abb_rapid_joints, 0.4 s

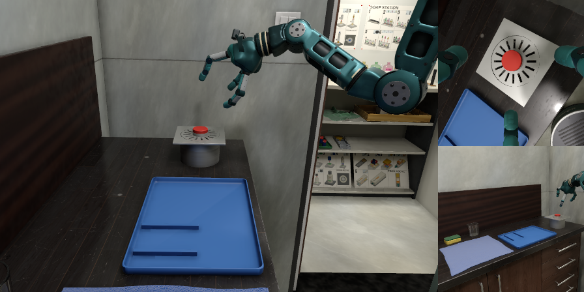R joints 16 3 115 33 -50 134, 560 -76 217, 60 -7 -80, -77 -34 -54, 100, tips 0 -58 152, 50 29 152, -50 29 152. Torso joints 845. Base. Camera 233 798 421, 33 -87 -37, -93 -36 3
MoveAbsJ [16.2,2.9,115.2,33.4,-50.3,134.4], vmax, fine, tool0;
g_MoveTo 99.6;
Set_thumb [0.0,-58.2,152.2];
Set_index [50.4,29.1,152.1];
Set_middle [-50.2,29.0,152.3];
Set_torso [845.0];
Set_base [0.0,0.0,0.0];

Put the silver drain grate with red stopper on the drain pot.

Stop;
